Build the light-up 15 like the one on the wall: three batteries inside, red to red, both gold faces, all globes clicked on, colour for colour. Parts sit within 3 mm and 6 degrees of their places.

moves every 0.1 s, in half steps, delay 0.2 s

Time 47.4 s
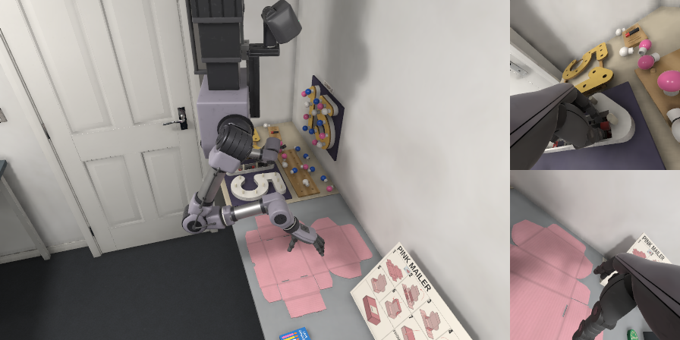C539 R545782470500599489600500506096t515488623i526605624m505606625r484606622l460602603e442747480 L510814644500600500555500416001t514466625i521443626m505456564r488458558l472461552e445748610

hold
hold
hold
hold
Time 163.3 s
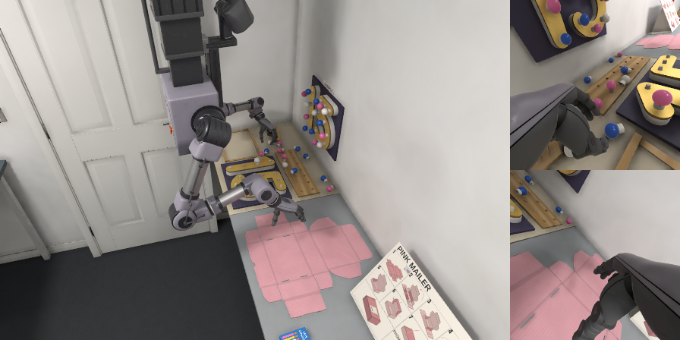C539 R530782508504599489593500538096t515488623i526605624m505606625r484606622l460602603e429747484 L517807690489591460404500527040t515481624i523426625m505426625r489460566l473463560e443738667

L498508498498500502500
hold
hold
hold
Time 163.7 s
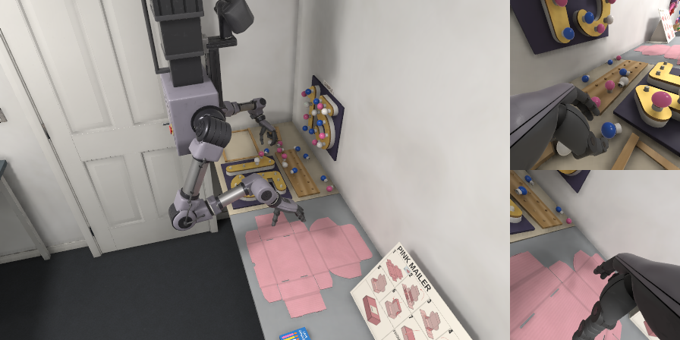C539 R530782508504599489593500538096t515488623i526605624m505606625r484606622l460602603e429747484 L517809689487587453404500527040t515481624i523426625m505426625r489460566l473463560e449736667

L501510496500508500500
L503518490498516500500
L501528480498514498500
L496532474t500499500m500501500
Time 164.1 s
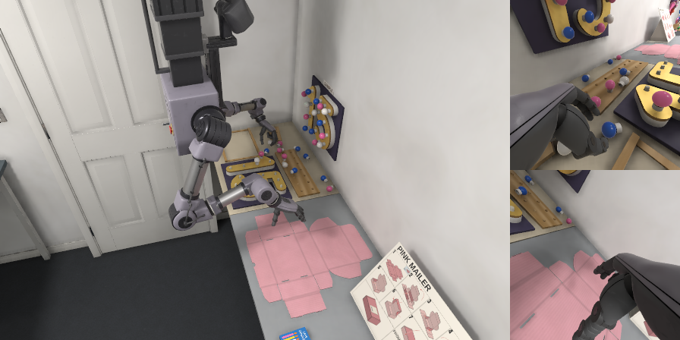C539 R530782508504599489593500538096t515488623i526605624m505606625r484606622l460602603e429747484 L517811689485587454405500530040t515481624i523426625m505426625r489460566l473463560e455735667

L490532475t500495500i500504500m500504500
L494520483m500504500
L499508494t500496500i500504500m500504500
Lt500496500i500504500m500504500
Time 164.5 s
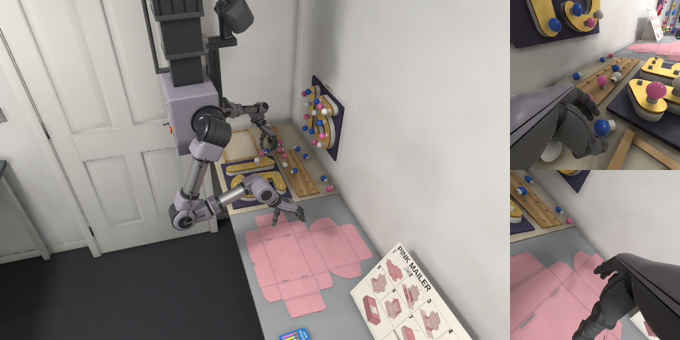C539 R530782508504599489593500538096t515488623i526605624m505606625r484606622l460602603e429747484 L516816684483587454406500534038t515480624i523426625m505427625r489460566l473463560e457736665

Lt500496500m500504500
L500500500t500496500i500504500m500504500
Lt500496500i500504500m500504500
Lt500501500m500499500
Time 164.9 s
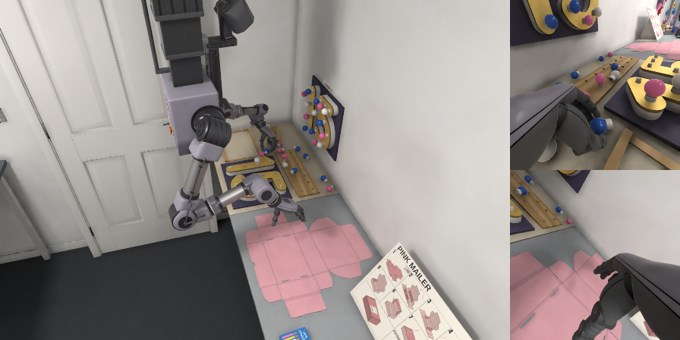C539 R530782508504599489593500538096t515488623i526605624m505606625r484606622l460602603e429747484 L516817683483587454406500534027t515474624i522432625m505433625r489460566l473463560e456736664

Lt500493498i500502499m500502499r500500499l500500499
Lt501485496i500504499m500506498r500500497l500500498
L500498500i500504499l500500497
L501486496502500500500i500506499m500506498r500500497
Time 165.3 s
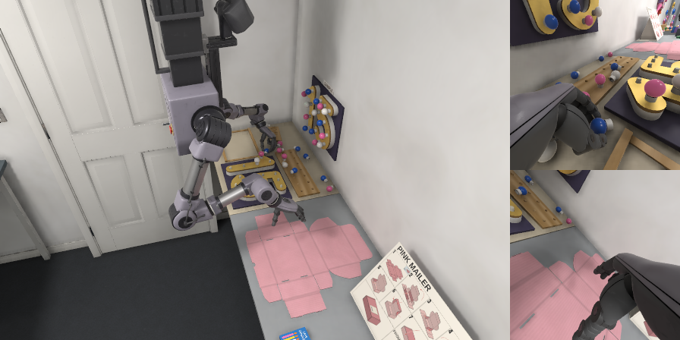C539 R530782508504599489593500538096t515488623i526605624m505606625r484606622l460602603e429747484 L516817683484587454406500534025t515473624i522433625m505433625r489460565l473463559e456736664

L501474490506502497500i499507498m500508497r500500497l500500498
L497466480515504492500t501487497l500500498
L498464472524508484500t501485496i499508498m500509497r500500497l500500498
L499468464530510482500t502483495r500499497l500500498
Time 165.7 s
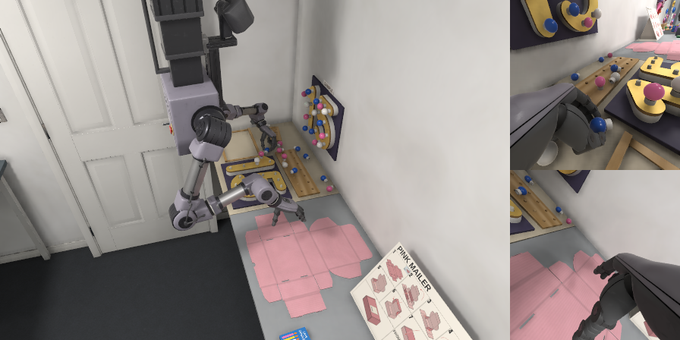C539 R530782508504599489593500538096t515488623i526605624m505606625r484606622l460602603e429747484 L516814682484589457406501535023t515472624i522433625m505434625r489460561l473463556e446741663

L501472464529510480500t502481495i499509498m500509497l500499498
L501474464529510480500t502481494r500499498l500499498
L499476464529510480500m500510496r500499498l500499498
L501480464531510479500l500499498
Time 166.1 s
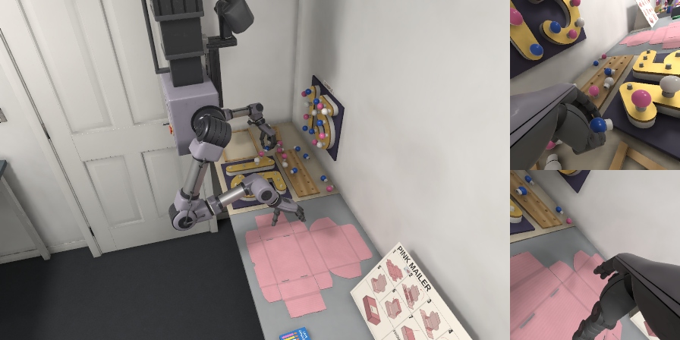C539 R530782508504599489593500538096t515488623i526605624m505606625r484606622l460602603e429747484 L516808676494597477409505542022t515471624i522434625m505434625r488459558l473462554e429746658

L501482464531510479500
L501484464531510479500r500499499l500499499
L499486464529512480500
L499488466530512482500
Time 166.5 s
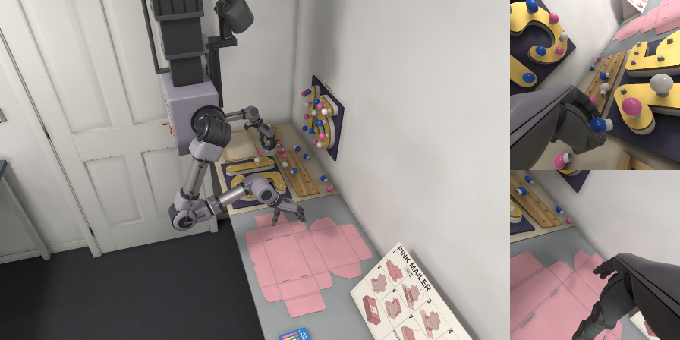C539 R530782508504599489593500538096t515488623i526605624m505606625r484606622l460602603e429747484 L517804671506600497413507549022t515471624i522434625m505434625r488458557l472461551e421748653

L499488466532510481500
L499488464531510479500
L499490462531510479500
L499492462531510479500
